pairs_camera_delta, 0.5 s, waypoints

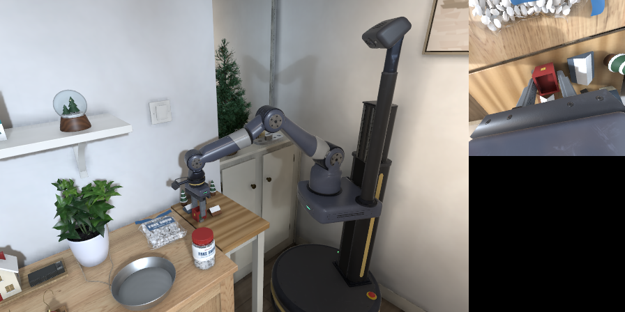R -144 223 1100, 3 93 36, -66 -25 70, 43. Base. Camera 648, -2 -93 -37

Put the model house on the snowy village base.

position x=+0 y=-12 z=-5 rotation rx=+0.1 ry=+0.2 rz=+0.7 grip=-42 | base forward=+0 left=+0 turn_left=+0.0
